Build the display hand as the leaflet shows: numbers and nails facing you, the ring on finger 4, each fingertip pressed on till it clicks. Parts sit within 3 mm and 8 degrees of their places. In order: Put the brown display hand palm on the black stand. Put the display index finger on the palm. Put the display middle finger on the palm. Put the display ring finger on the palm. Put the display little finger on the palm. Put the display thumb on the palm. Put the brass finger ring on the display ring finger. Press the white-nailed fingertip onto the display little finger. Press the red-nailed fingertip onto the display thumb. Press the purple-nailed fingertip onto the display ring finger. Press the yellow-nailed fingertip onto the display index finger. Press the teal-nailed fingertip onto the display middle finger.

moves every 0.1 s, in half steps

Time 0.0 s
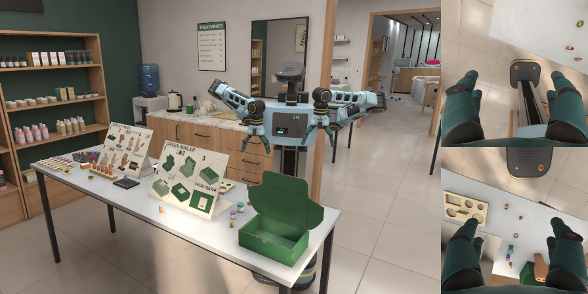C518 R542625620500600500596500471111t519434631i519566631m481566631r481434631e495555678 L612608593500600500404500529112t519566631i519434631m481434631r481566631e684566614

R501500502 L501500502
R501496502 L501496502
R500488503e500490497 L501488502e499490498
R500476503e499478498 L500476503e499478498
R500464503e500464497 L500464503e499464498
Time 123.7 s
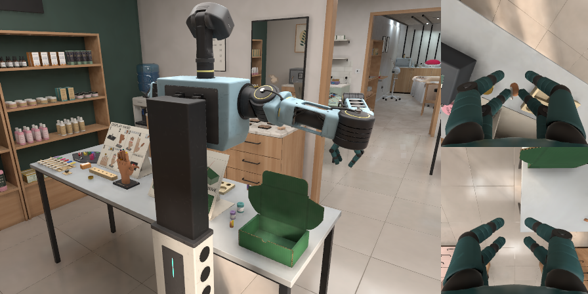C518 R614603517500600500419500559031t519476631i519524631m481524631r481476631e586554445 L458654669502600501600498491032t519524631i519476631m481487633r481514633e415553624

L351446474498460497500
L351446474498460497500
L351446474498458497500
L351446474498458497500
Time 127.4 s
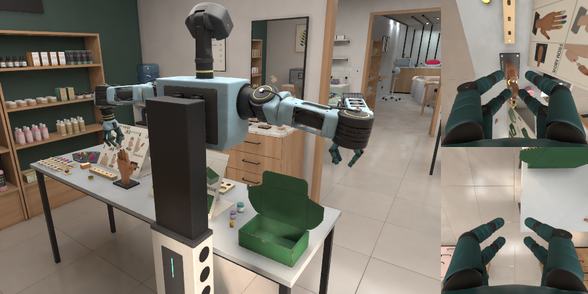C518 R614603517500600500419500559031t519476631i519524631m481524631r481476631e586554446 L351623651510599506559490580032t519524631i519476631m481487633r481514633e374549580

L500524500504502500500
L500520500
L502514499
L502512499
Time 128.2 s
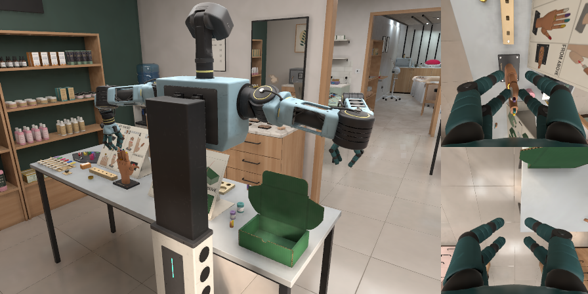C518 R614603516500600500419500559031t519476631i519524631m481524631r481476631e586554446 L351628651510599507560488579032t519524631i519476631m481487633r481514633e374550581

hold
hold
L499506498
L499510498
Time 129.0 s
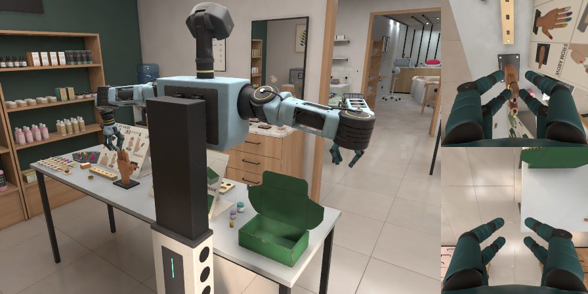C518 R614603516500600500419500559031t519476631i519524631m481524631r481476631e586554446 L351629651511599507560488579032t519524631i519476631m481488633r481515633e375551582

hold
L497512502
hold
hold
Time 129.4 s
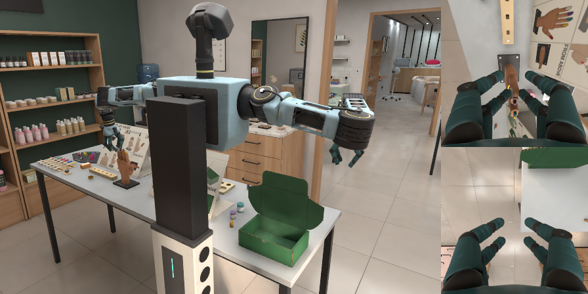C518 R614603516500600500419500559031t519476631i519524631m481524631r481476631e586554446 L351630651511599507560488579032t519524631i519476631m481487633r481514633e375551582

hold
L497504499m500509497r500490497
L497500499m500503499r500497499
L497498499t500501500i500499500m500499500r500501500
L498494501t500504500i500496500m500497500r500503500
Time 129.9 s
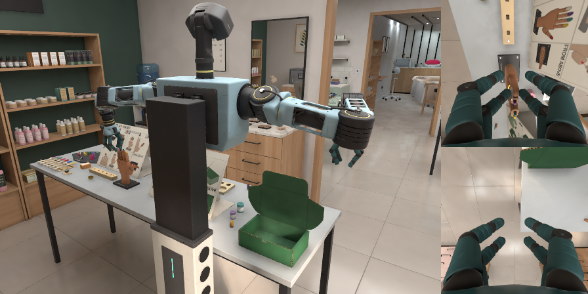C518 R614603517500600500419500559031t519476631i519524631m481524631r481476631e586554446 L351630651511599507560488579032t519524631i519476631m481486633r481516633e375551582

L500482500m500495500r500504500e498500492
L505468497t500501500i500499500e494498487
L519448493500504500500t500497500i500502500m500491499r500509499e492488472
L542432488501508502500m500491498r500508498e487482456
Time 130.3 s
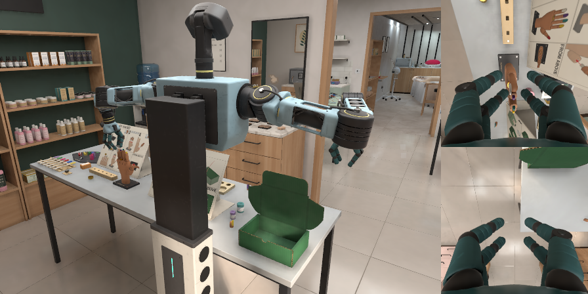C518 R613603517500600500419500559031t519476631i519524631m481524631r481476631e586554446 L352625652510599507560488579037t519527631i519474631m481481633r481520633e374550579

L581418479501516502500m500494498r500505498e484476444
L616412471501522502500m500498499r500501499e486476431
L645406465501528502500i500501500r500499499e489476441
L661408460499532503500e492480453
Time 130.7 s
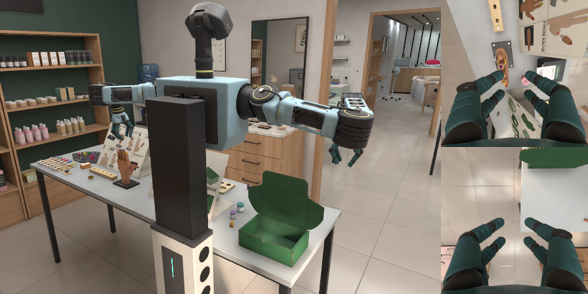C518 R613603517500600500419500559031t519476631i519524631m481524631r481476631e586554446 L369610648509599507569488571033t519524631i519475631m481475631r481525632e371546568

L670414459499534503500e495484473
Re501498502 L674422459499534503500e499486491
L679438458498532501500e501492513
L682456456498532501500e503496531
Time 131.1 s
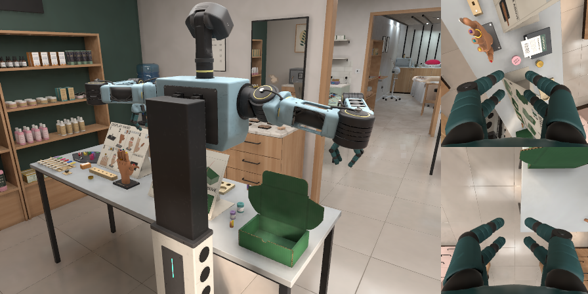C518 R614603516500600500419500559031t519476631i519524631m481524631r481476631e586554446 L398596641507600507582491556033t519524631i519476631m481475631r481524631e371543565

L687474453498534501500e508498559
L690488454498534501500e513498583
L692496453497534499500e529500612
L692500453497532499500e542504634
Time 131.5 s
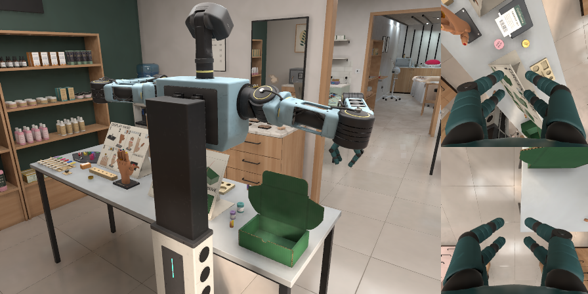C518 R614603516500600500419500559031t519476631i519524631m481524631r481476631e586554446 L431593634505600505592493539033t519524631i519476631m481475631r481524631e373543578

L692500453497532499500
L692500453498532501500
L690502454498534501500
L691506451498534501500
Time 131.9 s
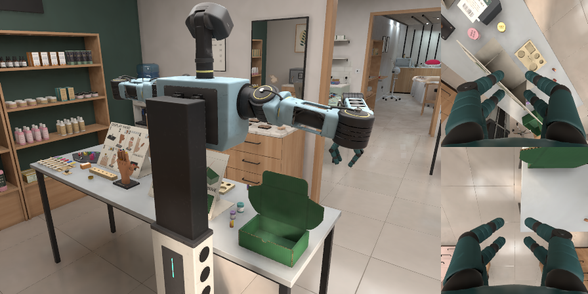C518 R614603517500600500419500559031t519476631i519524631m481524631r481476631e586554446 L463593627504600504598495521033t519524631i519476631m481475631r481524631e387543605

L689516452500534500500
L683534451500534500500e684516605
L669564455500534500500
L655594459500536500500
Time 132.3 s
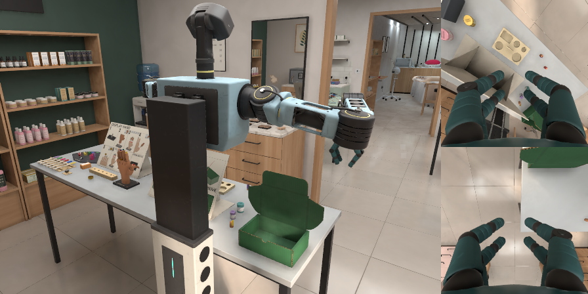C518 R614603517500600500419500559031t519476631i519524631m481524631r481476631e586554446 L495598619503600502600497501033t519524631i519476631m481475631r481524631e418546626

L637624463500534500500
L623642467499534498500
L615652469499534498500
L612656471499534498500
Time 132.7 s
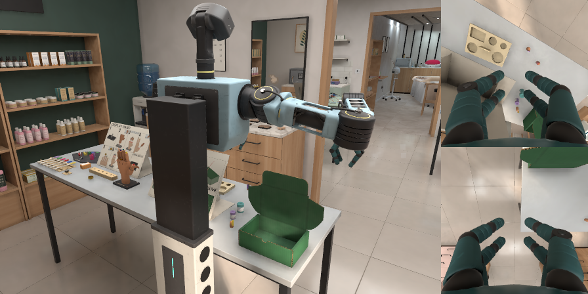C518 R614603516500600500419500559031t519476631i519524631m481524631r481476631e586554446 L518621614501600500598499481032t519524631i519476631m481475631r481524631e443557628

L612656471501532497500
L609654471502532499500
L601648473502530499500
L589638476501528497500
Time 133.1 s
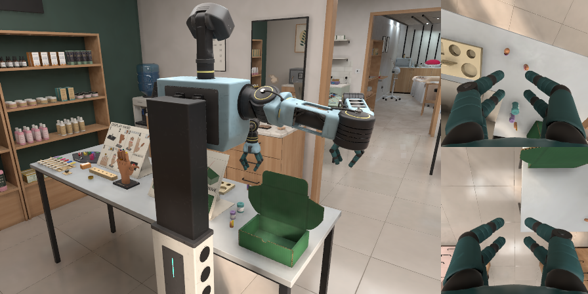C518 R614603516500600500419500559031t519476631i519524631m481524631r481476631e586554445 L538648610499600499593501462032t519524631i519476631m481475631r481524631e466569619

L564616482502520496500
L538594489502512496500
L516566495
L503544498502502496500
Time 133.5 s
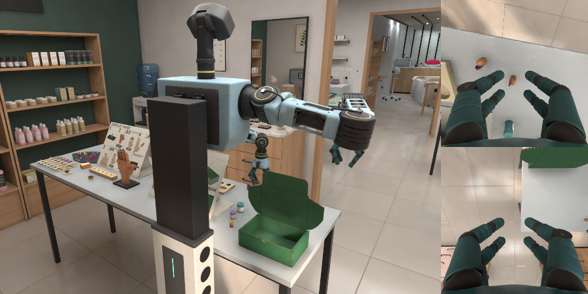C518 R614603516500600500419500559031t519476631i519524631m481524631r481476631e586554446 L547666607499600499589501454032t519524631i519476631m481475631r481524631e478578607

L499524498
L499514498
hold
hold
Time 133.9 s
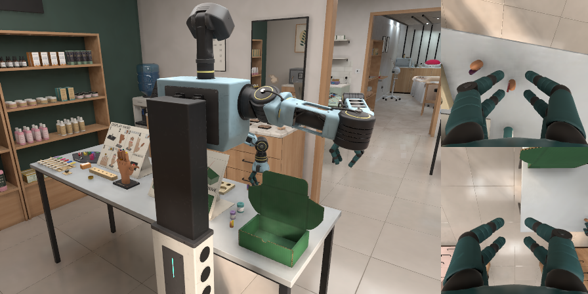C518 R614603517500600500419500559031t519476631i519524631m481524631r481476631e586554446 L547669607500600500589500454032t519524631i519476631m481475631r481524631e479579605

hold
hold
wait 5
L494498501
hold
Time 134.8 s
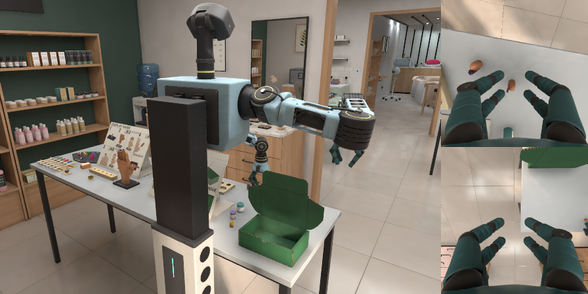C518 R614603516500600500419500559031t519476631i519524631m481524631r481476631e586554446 L547669607500600500589500454032t519524631i519476631m481475631r481524631e478579605

hold
hold
hold
L494504499500508500500
L494508499500516500500
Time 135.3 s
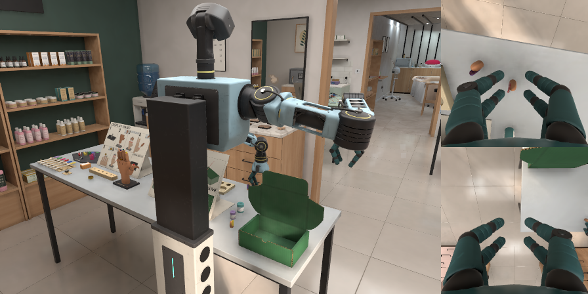C518 R614603516500600500419500559031t519476631i519524631m481524631r481476631e586554446 L547669607500600500588500453032t519524631i519476631m481475631r481524631e478579606

L492512498500524500500
L492512498500524500500
L492512498500524500500
L493514500500520500500
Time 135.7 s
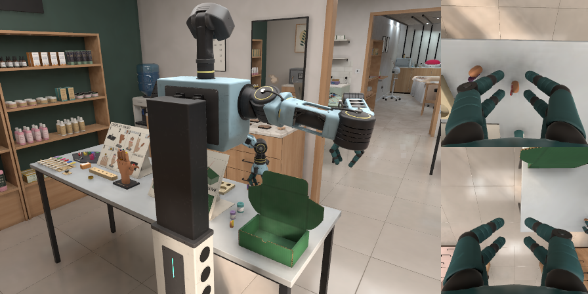C518 R614603516500600500419500559031t519476631i519524631m481524631r481476631e586554446 L546672607500600500580500440032t519524631i519476631m481475631r481524631e478580605

L494516499500514500500
L494516499
L497510499
hold
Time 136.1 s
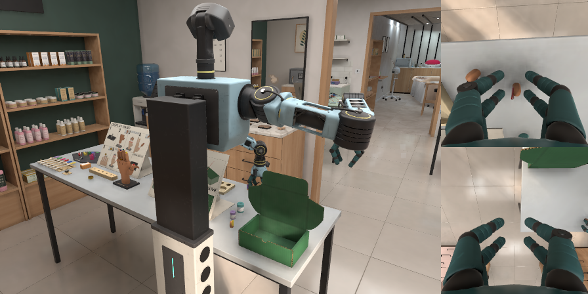C518 R614603516500600500419500559031t519476631i519524631m481524631r481476631e586554446 L545675607500600500577500436032t519524631i519476631m481475631r481524631e479581603

L497500499
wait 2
Lm500508500r500493500
Lm500509501r500491501
Lm500510501r500491501
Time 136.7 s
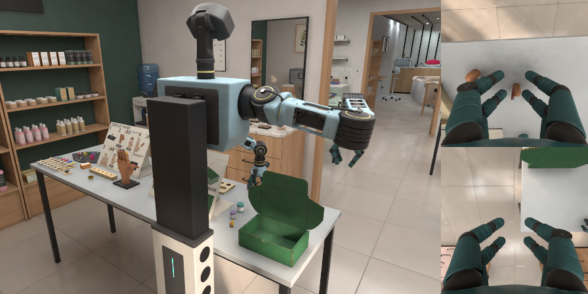C518 R614603516500600500419500559031t519476631i519524631m481524631r481476631e586554446 L545675607500600500577500436032t519524631i519476631m481481632r481519631e479581603

Lm500511500r500490500
Lm500509499r500491499
Lm500511498r500488498
Lm500513496r500487497
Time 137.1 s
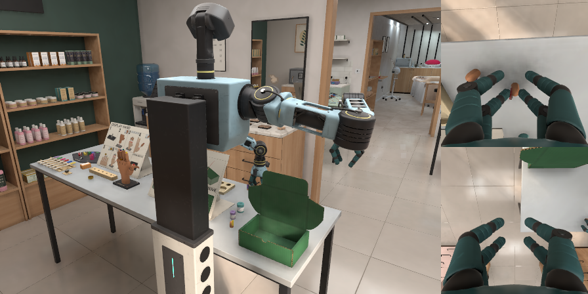C518 R614603516500600500419500559031t519476631i519524631m481524631r481476631e586554446 L545675607500600500577500436032t519524631i519476631m481486633r481514633e479581603

hold
hold
L497490499
L497480499
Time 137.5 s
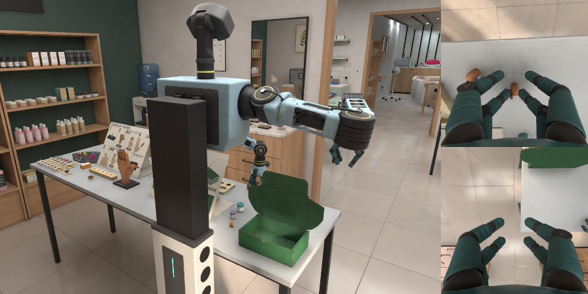C518 R614603516500600500419500559031t519476631i519524631m481524631r481476631e586554446 L546674607500600500577500436032t519524631i519476631m481487633r481514634e479581604

L498468501
L497460502
L496450500
L496442500
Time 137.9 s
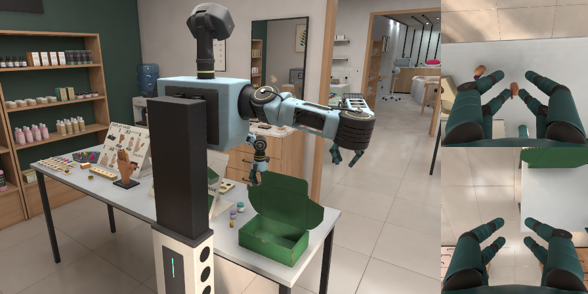C518 R614603516500600500419500559031t519476631i519524631m481524631r481476631e586554446 L546667607500600500577500436032t519524631i519476631m481487633r481514634e477578608

L496450498
L497464499
hold
hold
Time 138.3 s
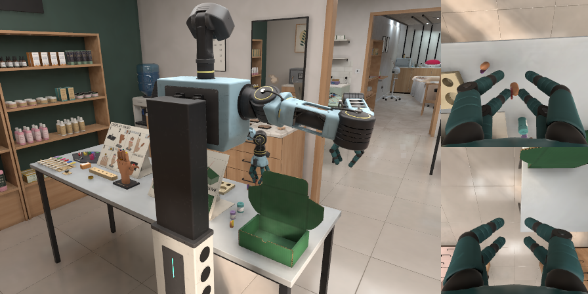C518 R614603516500600500419500559031t519476631i519524631m481524631r481476631e586554446 L545661607500600500577500436032t519524631i519476631m481487633r481514634e475575611

hold
hold
L500468500501496502500
L502434499503490501500
L504388502507482503500
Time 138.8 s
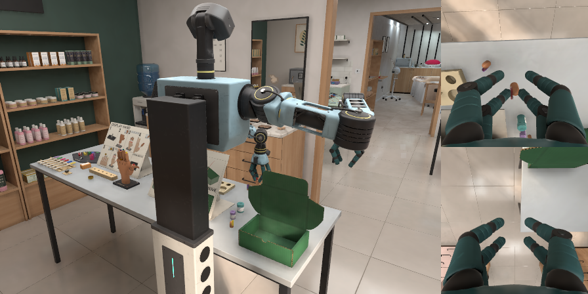C518 R614603516500600500419500559031t519476631i519524631m481524631r481476631e586554446 L546657607499600501579501438032t519524631i519476631m481487633r481514634e475573612

L506358501508476505500
L507336503509474506500
L508326505509472506500
L499324514509470506500
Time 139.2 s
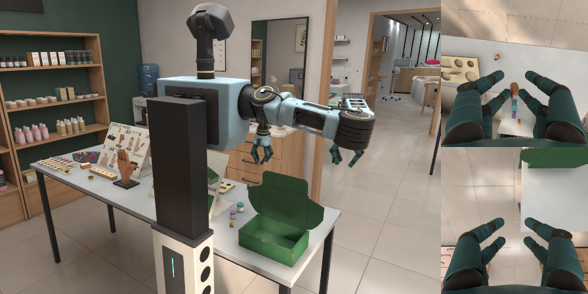C518 R614603516500600500419500559031t519476631i519524631m481524631r481476631e586554446 L547630608497600505587505450032t519524631i519476631m481487633r481514634e474561618

L488330526509468506500
L463354551510466508500
L438384578511466507500
L412422605511466507500
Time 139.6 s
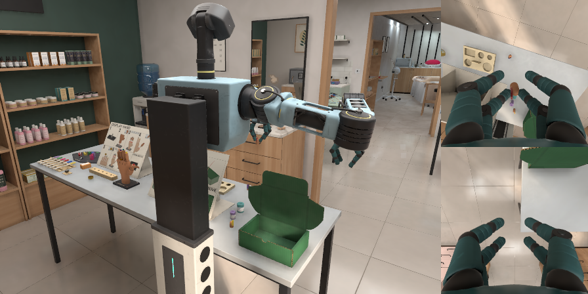C518 R614603516500600500419500559031t519476631i519524631m481524631r481476631e586554446 L543604616492599510594511469032t519524631i519476631m481487633r481514634e471549622

L395452623510468505500
L379476628510470505500
L369488623512470504500
L356494605512470504500
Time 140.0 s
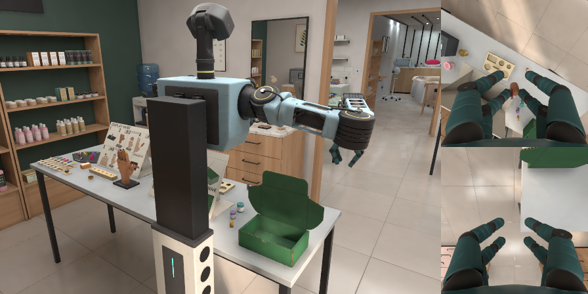C518 R614603517500600500419500559031t519476631i519524631m481524631r481476631e586555445 L524598637488598515598514487032t519524631i519476631m481487633r481514634e453545628

L344498586514470503500
L332500566514472503500
L324502549514472503500e353494487
L319504538512474504500e350496470
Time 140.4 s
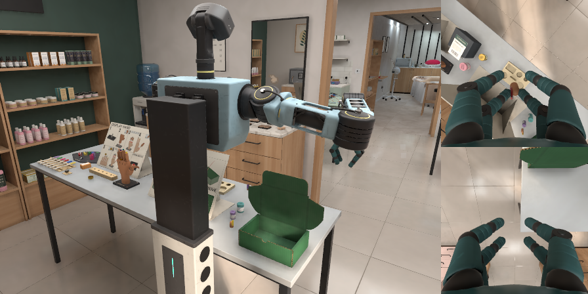C518 R614603517500600500419500559031t519476631i519524631m481524631r481476631e586554445 L496598650484597520599515505032t519524631i519476631m481487633r481514634e429545628

L319504534511474503500e353496456
L318506529511474503500
L320504524511472503500
L319504508514472503500
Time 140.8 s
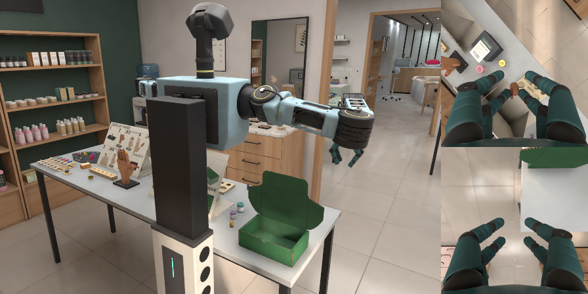C518 R614603517500600500419500559031t519476631i519524631m481524631r481476631e586554446 L466599655481595524597514522032t519524631i519476631m481487633r481514634e403544619

L319502489514472503500
L322500466514472501500
L323500449514472501500e387500351
L328498434514474501500e404500331
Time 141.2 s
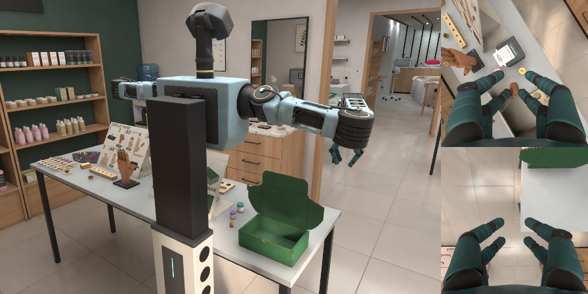C518 R614603517500600500419500559031t519476631i519524631m481524631r481476631e586554446 L435599652477593529592511538032t519524631i519476631m481487633r481514634e382544597

L331498428514474501500e422502316
L333498426513474499500e447498303
L340502427513474499500e473498303
L371508438512476500500e492498341
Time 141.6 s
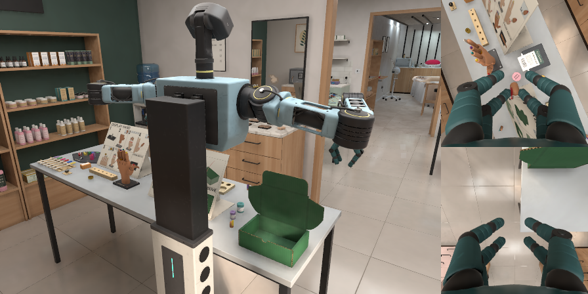C518 R614603517500600500419500559031t519476631i519524631m481524631r481476631e586554446 L410599641473591533586507551032t519524631i519476631m481487633r481514634e371544564

L405516453510482501500e505500386
L431520465507484500500e509500419
L440524471507486500500e513468441
L444540471509484499500e515410467
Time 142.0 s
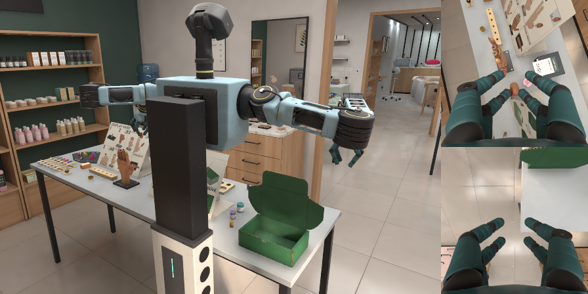C518 R614603516500600500419500559031t519476631i519524631m481524631r481476631e586554446 L392602632470588536579502561032t519524631i519476631m481487633r481514634e372543546

L452576468512480500500e511400498
L466608467515478498500e504424530
L482624474514480496500e495466561
L492614484510486496500e491500569
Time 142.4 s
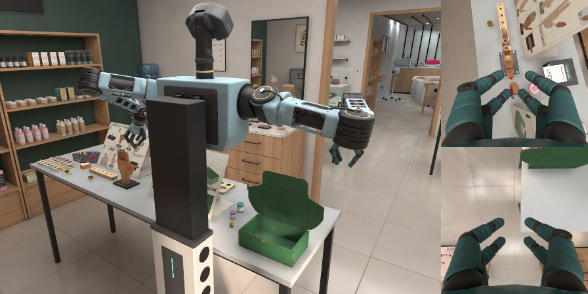C518 R614603516500600500419500559031t519476631i519524631m481524631r481476631e586554446 L385618627466586539571497570032t519524631i519476631m481487633r481514634e373530549

L493592497505490497500
L491566505
L490540506502498499500
L491522505
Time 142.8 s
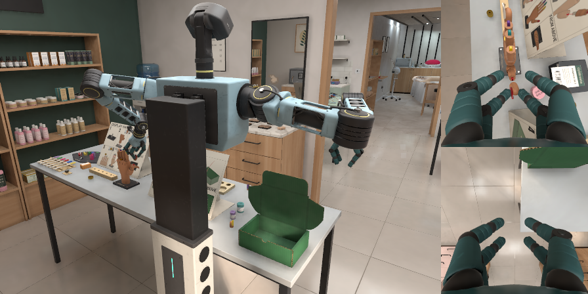C518 R614603517500600500419500559031t519476631i519524631m481524631r481476631e586554446 L383631628465585539568494573032t519524631i519476631m481487633r481514634e372533558

L495512503
L497506502
hold
hold
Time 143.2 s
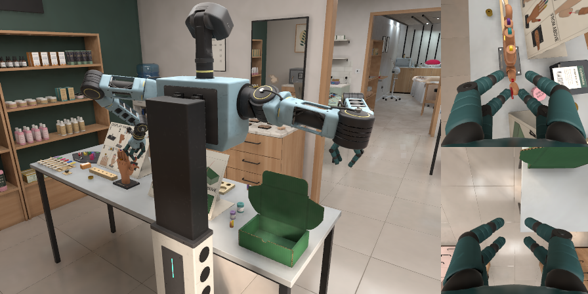C518 R614603516500600500419500559031t519476631i519524631m481524631r481476631e586554446 L382633628465585540568494573032t519524631i519476631m481487633r481514634e372534559

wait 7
L500502500
hold
hold
hold
L496510500505504497500
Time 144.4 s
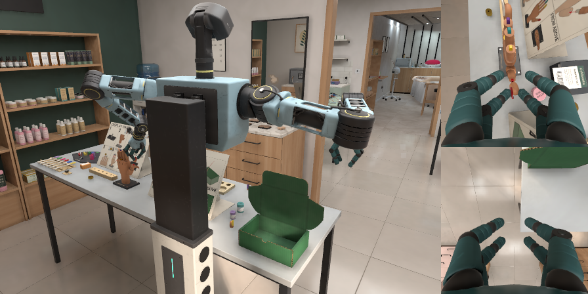C518 R614603516500600500419500559031t519476631i519524631m481524631r481476631e586554446 L383633628465585540568494573032t519524631i519476631m481487633r481514634e372535559

L491518501509510495500
L489522502509510495500
L489518502505508497500
L492514502
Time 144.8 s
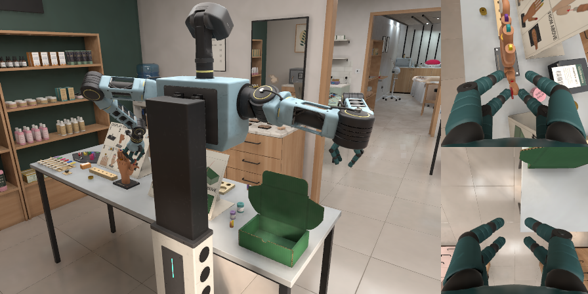C518 R614603516500600500419500559031t519476631i519524631m481524631r481476631e586554446 L381636629469584545571489569032t519524631i519476631m481487633r481514634e372536557

L493510504501502497500
L495506503
L495502503498500497500
L494500501497500495500
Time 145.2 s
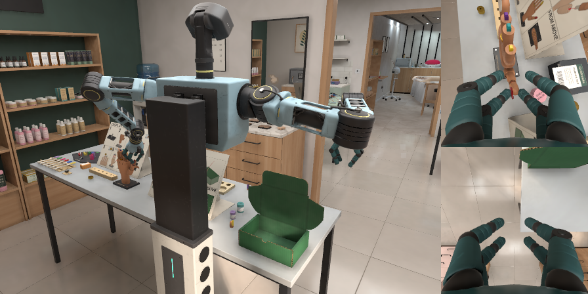C518 R614603516500600500419500559031t519476631i519524631m481524631r481476631e586554446 L380637629471584545572488569032t519524631i519476631m481487633r481514634e371536558

L495502503
L495502503497500495500
L495502503
L497502502496498498500
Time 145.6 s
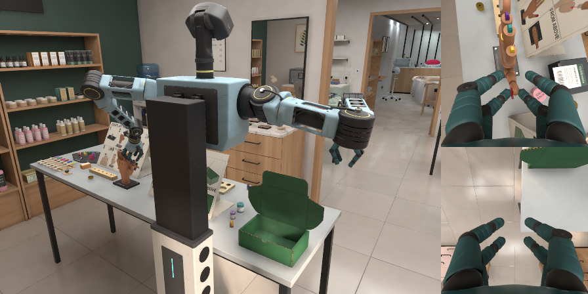C518 R614603516500600500419500559031t519476631i519524631m481524631r481476631e586554446 L380637630473586543571488569032t519524631i519476631m481487633r481514634e372535559

hold
hold
hold
L495502503
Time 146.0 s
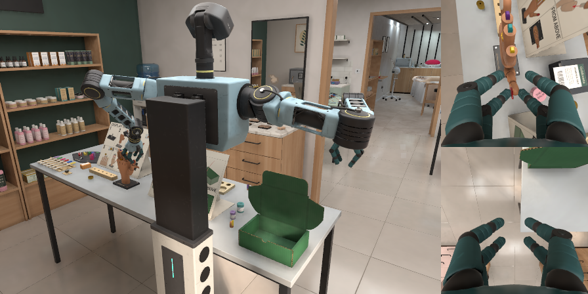C518 R614603516500600500419500559031t519476631i519524631m481524631r481476631e586554446 L380638630473587542571488570032t519524631i519476631m481487633r481514634e372534560

L491506505
L490508506
L488510507
L488512507
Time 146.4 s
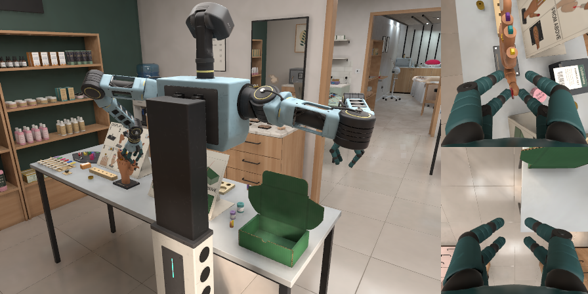C518 R614603516500600500419500559031t519476631i519524631m481524631r481476631e586554446 L379638630474587542571488570032t519524631i519476631m481488633r481514634e372534560

L486514508
hold
Lm500510497
L490510506501500502500m500509497r500486495
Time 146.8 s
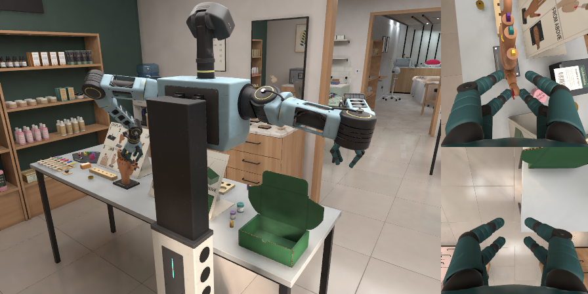C518 R614604516500600500419500559031t519476631i519524631m481524631r481476631e586554446 L379638631474587542571488570032t519524631i519476631m481489632r481515634e372535561

hold
hold
L491510505502500503500
L493510504
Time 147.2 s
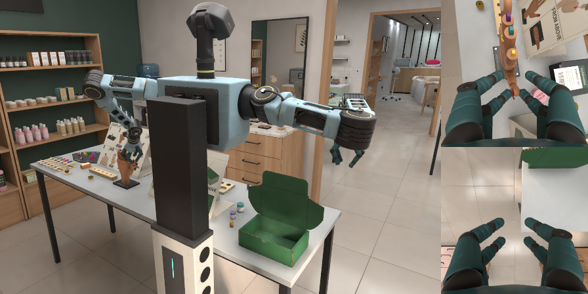C518 R614603516500600500419500559031t519476631i519524631m481524631r481476631e586554446 L379638631474587543571487569032t519524631i519476631m481489632r481515634e372535561

L495510503503500505500
L495510503504500507500
L495510503504500507500
L495510503504500507500
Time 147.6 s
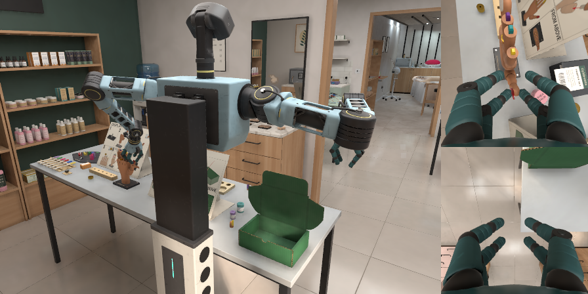C518 R614603516500600500419500559031t519476631i519524631m481524631r481476631e586554446 L379639630471585544571488569032t519524631i519476631m481489632r481515633e371536560

hold
L497506502504500507500
Le500528484
L497508502503500505500e499534475
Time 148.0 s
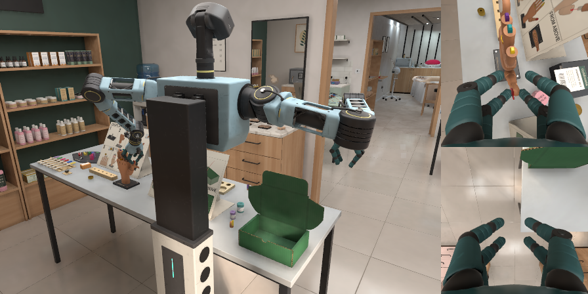C518 R614603516500600500419500559031t519476631i519524631m481524631r481476631e586554446 L379639630469583546572489569032t519524631i519476631m481489632r481515633e371538559

L494508501502498503500e499534472
L495510503e500526484
Le500518493
L493508504501500502500
